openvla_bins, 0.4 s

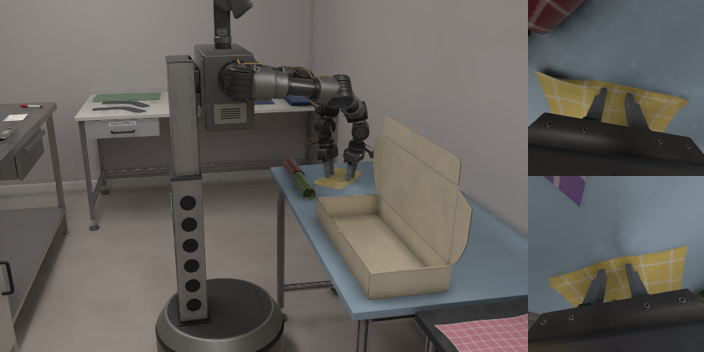R 363 1 2224, -13 90 42, -53 29 -80, 35. L 283 -10 2274, 14 96 26, 53 -29 80, 33. Base. Camera 776, -1 -94 -34

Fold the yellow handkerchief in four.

122 130 132 132 126 133 81 128 128 128 128 128 128 75 128 128 128
